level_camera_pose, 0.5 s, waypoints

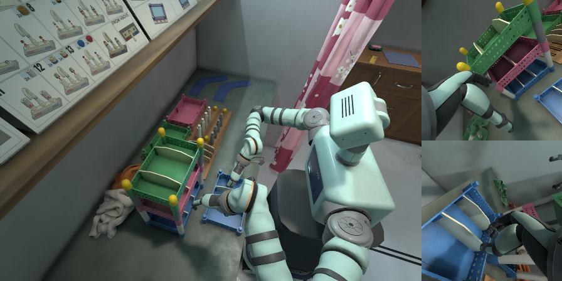R 118 828 457, -24 97 5, -48 -7 -87, 20, tips 13 23 105, 20 56 105, 5 56 105. L 19 631 250, 0 100 1, 97 0 -26, 81, tips 13 10 103, 20 -89 104, 6 -90 105. Base. Camera 935, 2 76 65, 100 -3 0
R529707364476597505452493413020t500500500i500500500m500500500 L505658312500600501597500474081t500500500i500500500m500500500 B500500500

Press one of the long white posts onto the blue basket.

R509698407489599505421494439038t500492500i500509500m500508500 L505658313
